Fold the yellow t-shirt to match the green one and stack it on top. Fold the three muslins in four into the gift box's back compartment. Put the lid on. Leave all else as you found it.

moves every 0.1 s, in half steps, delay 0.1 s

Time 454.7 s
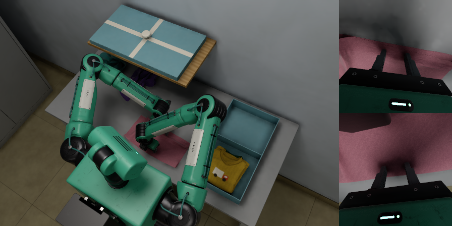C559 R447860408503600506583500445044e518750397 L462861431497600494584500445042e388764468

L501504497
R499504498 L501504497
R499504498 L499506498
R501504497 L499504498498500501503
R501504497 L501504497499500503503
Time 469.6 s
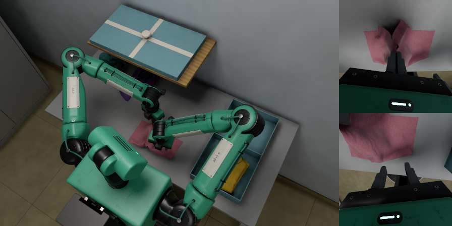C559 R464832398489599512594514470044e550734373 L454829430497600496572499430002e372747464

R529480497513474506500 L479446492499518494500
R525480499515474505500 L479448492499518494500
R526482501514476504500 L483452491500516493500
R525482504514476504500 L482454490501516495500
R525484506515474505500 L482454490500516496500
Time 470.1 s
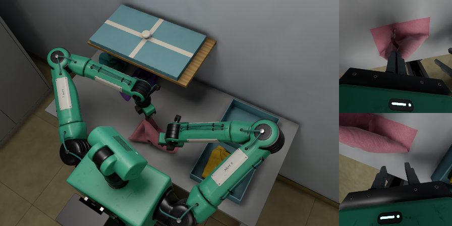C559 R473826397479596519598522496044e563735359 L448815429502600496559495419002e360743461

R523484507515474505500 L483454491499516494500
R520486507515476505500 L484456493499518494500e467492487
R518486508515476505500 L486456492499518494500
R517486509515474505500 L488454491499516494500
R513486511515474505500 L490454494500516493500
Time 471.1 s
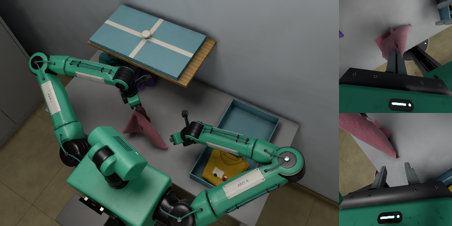C559 R482819403458585531584524548044e579745338 L441790426513599493531489406002e345740455

R502486511522480506500 L497448499499510494500
R503486512522482506500 L497446499499510494500e490490492
R503486512523482507500 L497446499499510494500e492488491
R502486511523482507500 L497446499499508494500e496490493
R502486508523482507500 L497446499499508494500e497492495
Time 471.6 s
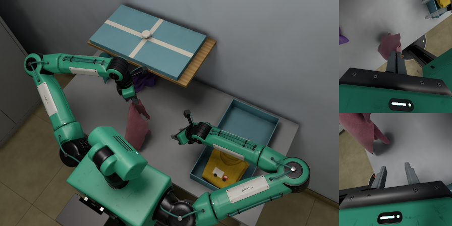C559 R482816407447575539573517567044e584753331 L441776427517598491521487403002e342738452

R501486509522482506500 L499446498499510494500e500490496
R501488509522482506500 L498448497500510496500e502490496
R500490507517484506500 L500454496498508497500e505490497
R500492504514488504500 L501466497498506497500
R501496502508494502500 L499478498
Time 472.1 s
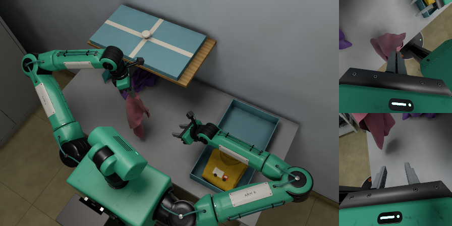C559 R483813410436564542560507580044e587761326 L441762427521597488513485402002e341735450

R500496500505498501500
hold
R498498497500500500500
R499500498
hold
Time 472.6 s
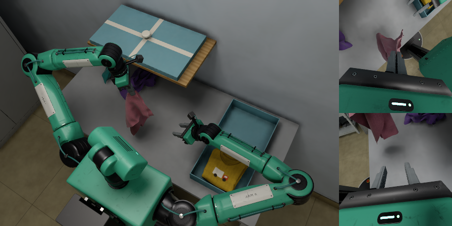C559 R483812410434561543557504582044e587763325 L441760427522597487511484402002e341735450

hold
hold
R496498498
hold
hold
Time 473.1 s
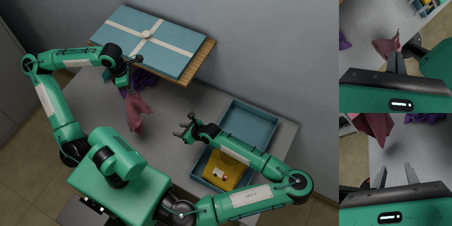C559 R483812410434561543557504582044e587763325 L441760427522597487511484402002e341735450

hold
hold
hold
hold
hold
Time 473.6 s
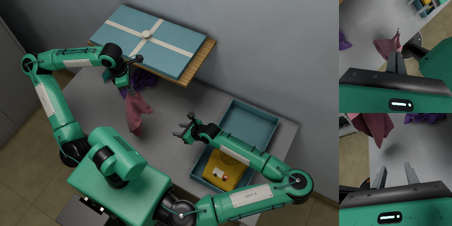C559 R483812410434561543557504582044e587763325 L441760427522597487511484402002e341735450

hold
hold
hold
hold
hold
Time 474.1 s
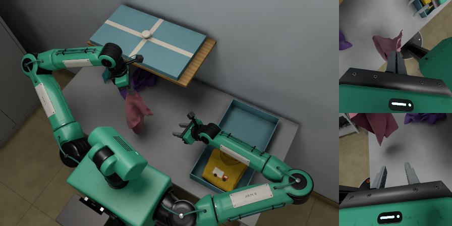C559 R483812410434561543557504582044e587763325 L441760427522597487511484402002e341735450

hold
hold
hold
hold
hold
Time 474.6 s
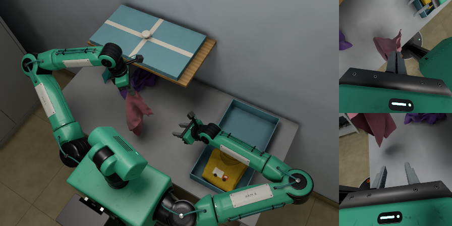C559 R483812410434561543557504582044e587763325 L441760427522597487511484402002e341735450

hold
hold
hold
hold
hold
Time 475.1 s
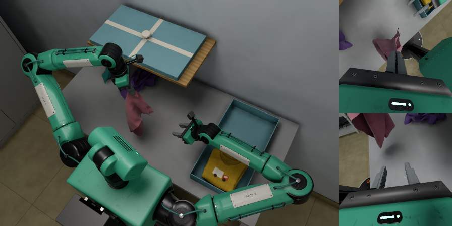C559 R483812410434561543557504582044e587763325 L441760427522597487511484402002e341735450

hold
hold
hold
hold
hold
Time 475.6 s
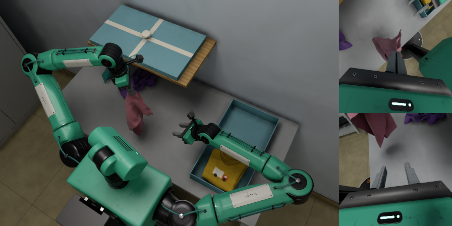C559 R483812410434561543557504582044e587763325 L441760427522597487511484402002e341735450

hold
hold
hold
hold
hold
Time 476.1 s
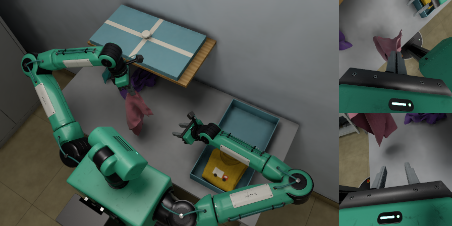C559 R483812410434561543557504582044e587763325 L441760427522597487511484402002e341735450

hold
hold
hold
hold
hold
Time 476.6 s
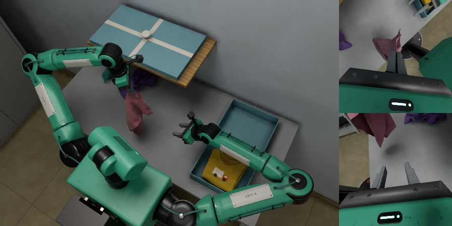C559 R483812410434561543557504582044e587763325 L441760427522597487511484402002e341735450

hold
hold
R496496498
R492480498502498503500
R483460498506496506500
R473442502508496509500e499492505
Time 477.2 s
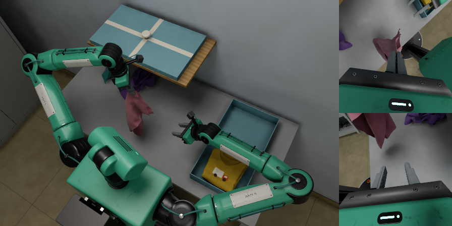C559 R482810410433560543557504582044e587762325 L441760427522597487511484402002e341735450

R465430504511494515500e498490508
R457432506514494515500e495498519
R454438508514494515500e495504526
R451450512513494518500e492510535 L499498498
R452462517513494518500e491514540
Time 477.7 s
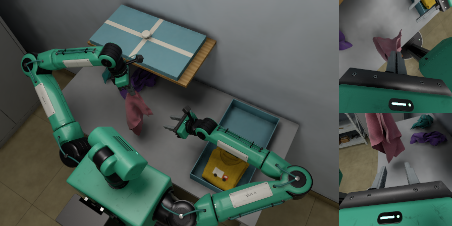C559 R473794412424548545552502585044e586760329 L441760427522597487511484402002e341735450

R450476518513494514500
R451488519511496510500
R450502522506498506500
R449512523502500503500e466456561
R457518518e465444551
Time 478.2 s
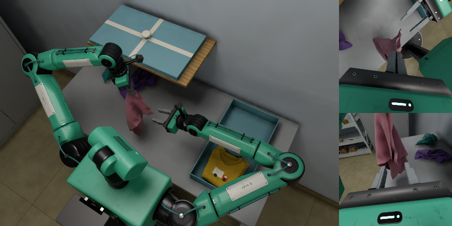C559 R460789418418535545548500588044e581759342 L441760427522597487512484402002e341735450

R470516513e471460538
R484508505500500500500
R495502499
hold
hold
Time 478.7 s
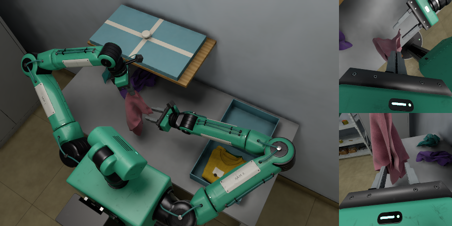C559 R453792422418534545548500588044e575751351 L440760427522597487511484402002e341735450

hold
hold
hold
hold
R497500495
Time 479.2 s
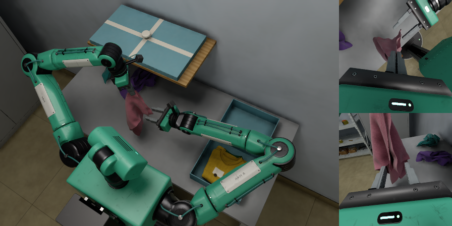C559 R453792422418534545548500588044e575751351 L440760427522597487511484402002e341735450

hold
hold
R498498497
hold
hold
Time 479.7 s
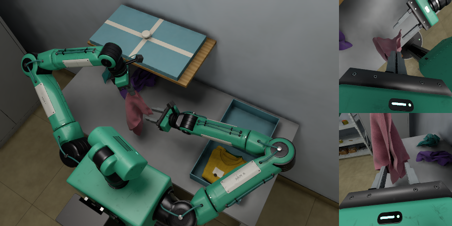C559 R453792422418534545548500588044e576752351 L440760427522597487511484402002e341735450

hold
R493502492500502500500
R493502495500510500497
R498500501500520500500
R503498505500528500500 L501498497500502500500
R500498504500530500500
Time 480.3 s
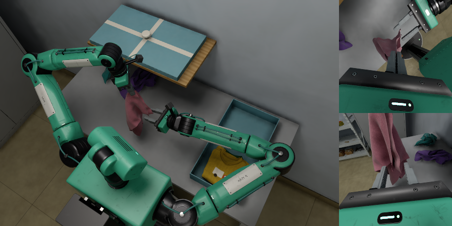C559 R452793422421535551554500584041e578768352 L440760427522597487512484402002e341735450

R498498504503530501500
R498500504503530501500
R499500503500528500497
R498498501500522500500
R500498500500516500500
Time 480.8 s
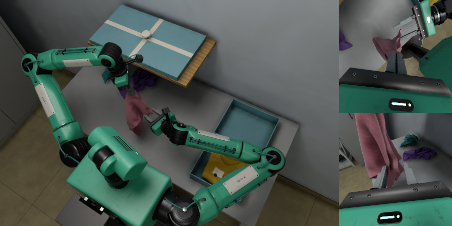C559 R452793423438534570575500566038e574788358 L440760427522597487511484402002e341735450

hold
hold
hold
R499500498500500500490
hold
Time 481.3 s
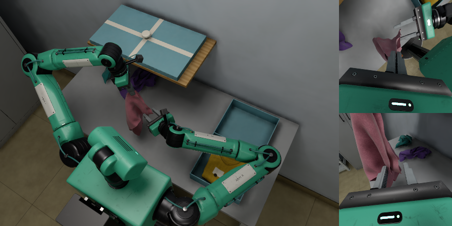C559 R452793424443534575580500561038e572790361 L440760427522597487511484402002e341735450

hold
R500498496
R500498496502500499490
R501498497502500499490
R501498497500500500497
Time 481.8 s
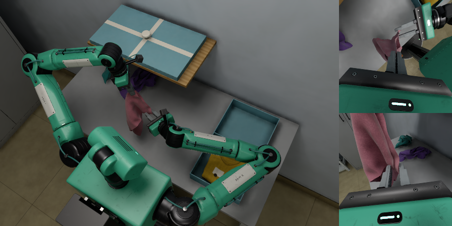C559 R452793424443534575580500560018e572790361 L440760427522597487511484402002e341735450

hold
hold
hold
R501498497500500500493
R501498497500500500493
R499500498500500500495
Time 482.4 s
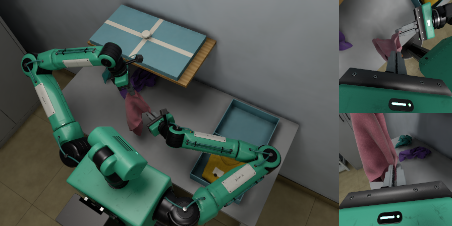C559 R452793424443535575580500560006e572790361 L440760427522597487511484402002e341735450

hold
hold
R500498496
hold
hold
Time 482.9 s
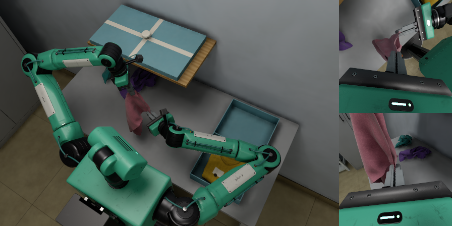C559 R452793424443535575580500560002e572790361 L440760427522597487511484402002e341735450

R501498497
hold
hold
hold
hold
R502498499
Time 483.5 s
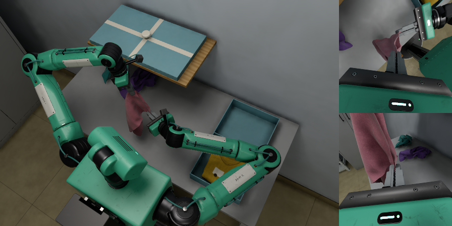C559 R452793424443535575580500560002e572790361 L440760427522597487511484402002e341735450

Re502496496
hold
hold
hold
R508496493496498498500 L501498497500496500500
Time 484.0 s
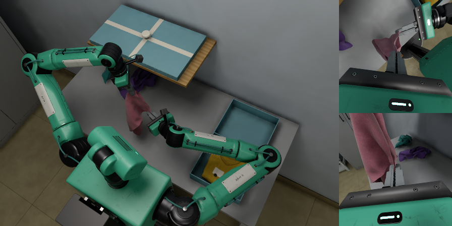C559 R452793424443535575580500560002e572790361 L440760427522597487511484402002e341734450

R515492489492494493500 L502498499499494498500
R521486485488490491500 L503496498496492498500
R527482482484486488500 L505496497495490499500
R530478480482484485500 L506496499495488499500
R532474479481484483500 L506496499495486499500
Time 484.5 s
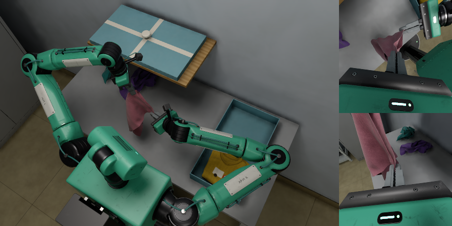C559 R458790421441547566574501567002e576777355 L441759427524596485518481403002e340735450

R530472480479484484500e508412463 L506496499495486499500
R531470482478486483500 L508496498495486499500
R530468480480486482500 L511496498496486500500
R532468479483488480500 L511494498496484500500
R533466481482488478500 L512494497496484500500
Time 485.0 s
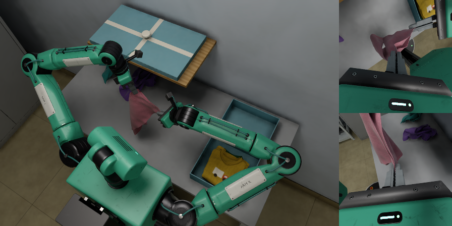C559 R466782416442567547565502576002e579756346 L443759428527595484530476408002e341735450

R531462482482488478500 L514494496495484499500e508490498
R529460483482488478500 L515494498493484500500e508488498
R526460485484490477500 L513494499494484501500
R522458490484492477500 L511494498494484501500
R518458492485492474500e471450517 L511494498493484500500
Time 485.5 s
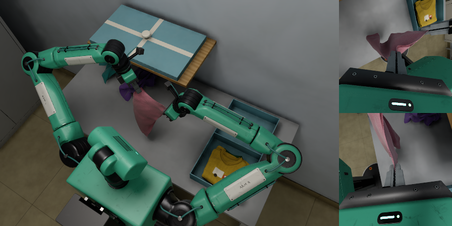C559 R474772412454584530558502582002e576746346 L447757428529594483544471415002e343732450

R517458493485492474500e466446517 L511494498493484500500
R516456491485494474500 L508494498494484501500
R514454492486496476500 L508494498496484500500
R512458493489496477500 L508496498496484500500
R510466497491496480500 L508496498496488500500
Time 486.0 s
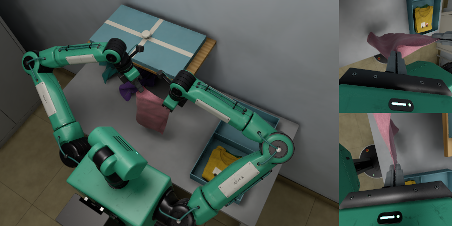C559 R479760411474595516553501585002e568732350 L450756428531593482556466424002e344731450

R505476497492496486500 L505496497496492500500
hold
R501496497
hold
hold
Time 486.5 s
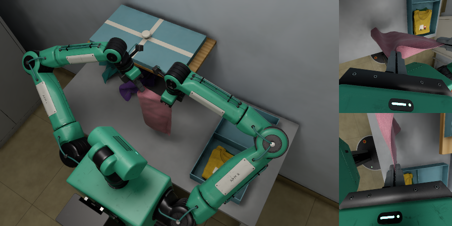C559 R480756411482598510551500586002e563727353 L451756428532593481560465428002e344731450

hold
hold
hold
hold
hold
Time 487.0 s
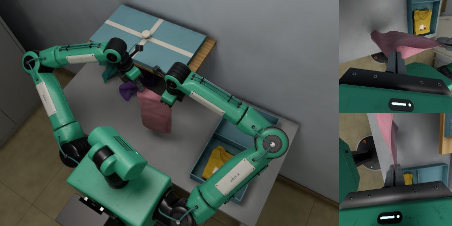C559 R480756411482598511551500586002e563727353 L451756428532593481560465428002e344731450

hold
hold
hold
hold
hold
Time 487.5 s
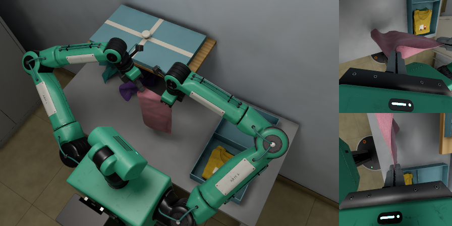C559 R480756411481598511551500586002e563727353 L451756428532593481560465428002e344731450

hold
hold
hold
hold
hold
B500498500
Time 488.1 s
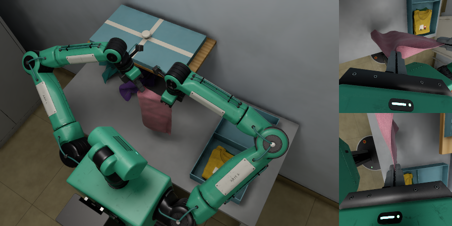C559 R480756411481598511551500586002e563727353 L451756428532593481560465428002e344731450

B498492502
B496483505
B495473507
B493463509
B491454512
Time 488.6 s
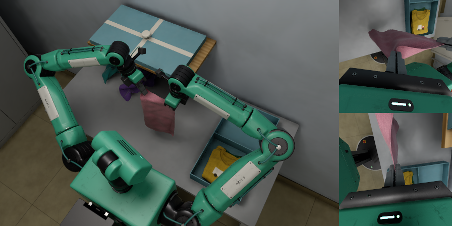C559 R484756406482598510550500587002e567727350 L455756423533593481561464429002e348731444

B490448514
B489442515
B488439516
B488435517
B488434517
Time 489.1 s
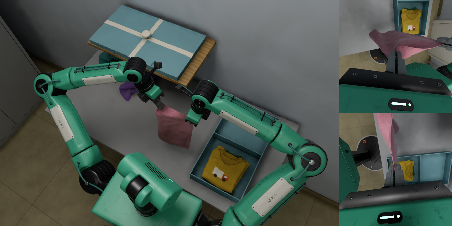C559 R503756388481598509545500589002e588727338 L473756404533593483565465433002e364731420

B487433517
B487434517
B488437516
B489442515
B490448514
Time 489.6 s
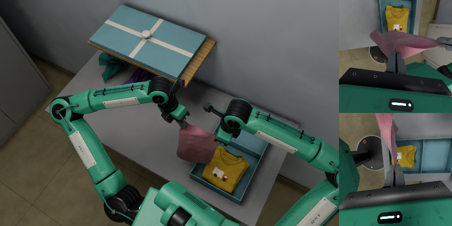C559 R527756369480598508539500592002e614727324 L496756382534593486569465437002e385731392

B491455512
B493463510
B495471507
B496481505
B498491502
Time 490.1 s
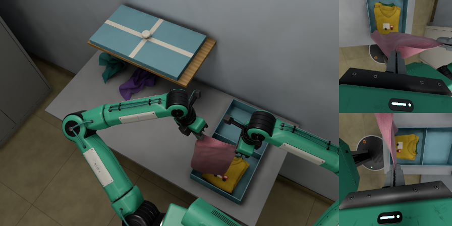C559 R541756359480598507536500593002e631727317 L510756371535593487571465440002e400731375

hold
hold
hold
hold
hold
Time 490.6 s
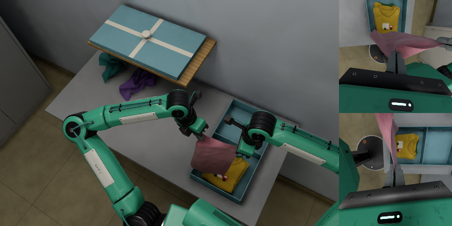C559 R541756359480598507535500593002e633727316 L509756371535593487571464440002e401731373

hold
hold
hold
hold
hold
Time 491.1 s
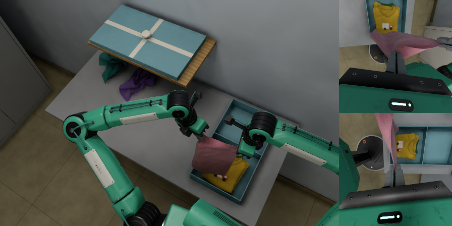C559 R541756359480598507535500593002e633727316 L510756371535593487571465440002e401731373

hold
hold
hold
hold
hold
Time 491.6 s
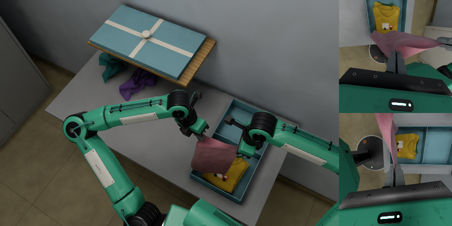C559 R541756359480598507535500593002e633727316 L510756371535593487571465440002e401731373

hold
hold
hold
hold
hold
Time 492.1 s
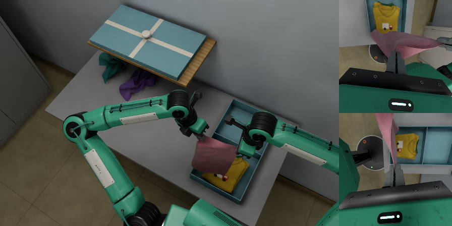C559 R541756359480598507535500593002e633727316 L510756371535593487571465440002e401731373

hold
hold
hold
hold
R508498507502502499500 L510498508502500499500
R516498516 L518498522
